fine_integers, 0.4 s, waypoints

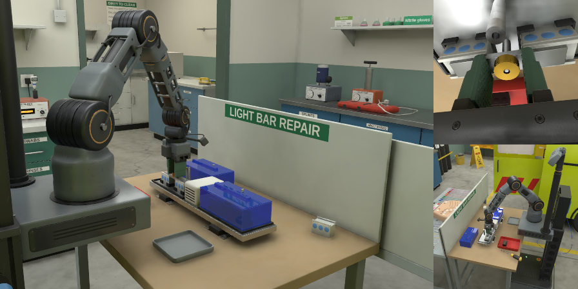R 439 224 94, 0 0 -100, 1 -100 0, 35. Base. Camera -241 -951 513, 57 79 -23, 81 -58 2
43861,22419,9361,-31383,-184,-29,3456,0,0,0

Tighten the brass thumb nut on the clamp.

43820,22358,9423,-27823,-14596,-90,3456,17,1,-2
